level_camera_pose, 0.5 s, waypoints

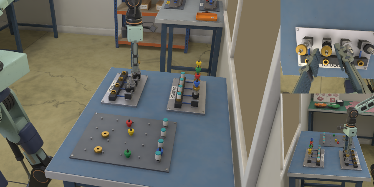R -23 574 1209, 0 100 0, 12 0 -99, 37. Base. Camera 673, 0 51 86, 100 0 0
R494644552500600500512500401037 B500500500

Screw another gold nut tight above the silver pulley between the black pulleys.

R494636550500600500520500402037
